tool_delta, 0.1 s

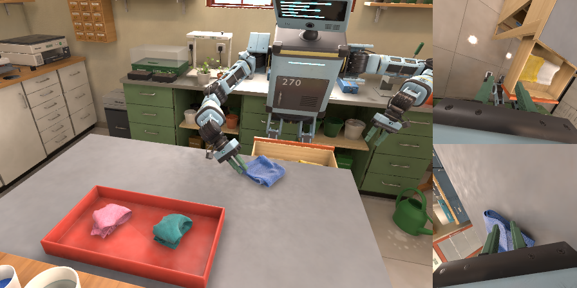R 120 637 895, 65 68 -34, -60 74 31, 24. L 738 592 1073, -37 93 -5, -93 -36 5, 46. Base. Camera 1476, 1 50 86, 100 -2 0

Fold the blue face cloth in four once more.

R502503504500500500500 L500500500 B500500500
